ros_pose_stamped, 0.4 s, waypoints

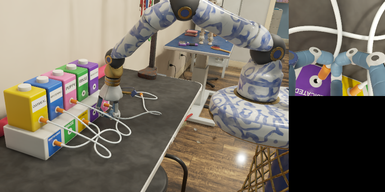R 602 -89 42, 8 -2 -100, 42 91 2, 0, tips 0 -14 132, 6 2 134, -4 1 134. Base. Camera 529 910 582, -6 -91 -40, -100 4 7
pose: {position: {x: 0.6019, y: -0.0893, z: 0.0416}, orientation: {x: 0.213, y: 0.976, z: 0.000, w: 0.043}}
gripper: {position: 0.0000}
thumb: {thumb_x: 0.0000, thumb_y: -0.0141, thumb_z: 0.1323}
index: {index_x: 0.0055, index_y: 0.0020, index_z: 0.1339}
middle: {middle_x: -0.0038, middle_y: 0.0015, middle_z: 0.1343}
base: {forward: 0.0000, left: 0.0000, turn_left: 0.000}

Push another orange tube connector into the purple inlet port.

pose: {position: {x: 0.6020, y: -0.0892, z: 0.0343}, orientation: {x: 0.214, y: 0.976, z: 0.000, w: 0.045}}
gripper: {position: 0.0276}
thumb: {thumb_x: 0.0000, thumb_y: 0.0082, thumb_z: 0.1134}
index: {index_x: -0.0243, index_y: -0.0141, index_z: 0.0970}
middle: {middle_x: 0.0260, middle_y: -0.0154, middle_z: 0.0955}
